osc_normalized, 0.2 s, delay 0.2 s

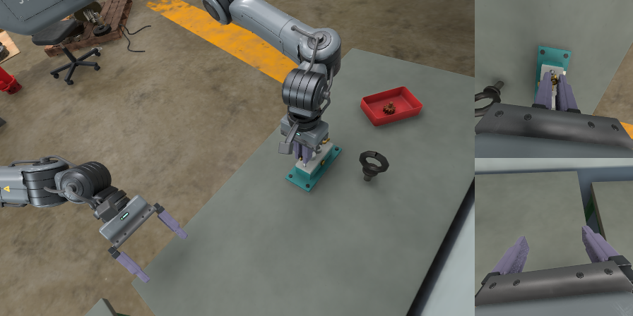R 524 -244 953, 78 0 -62, 10 -99 12, 94. L 599 143 907, 0 0 -100, -100 2 0, 13. Base. Camera 818 -193 1456, -51 34 -79, 73 65 -20

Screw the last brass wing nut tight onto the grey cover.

[0.000, 0.000, 0.000, 0.000, 0.000, 0.000, -1.00, -0.002, 0.000, -0.029, 0.001, 0.002, 0.011, 0.82, 0.000, 0.000, 0.000]
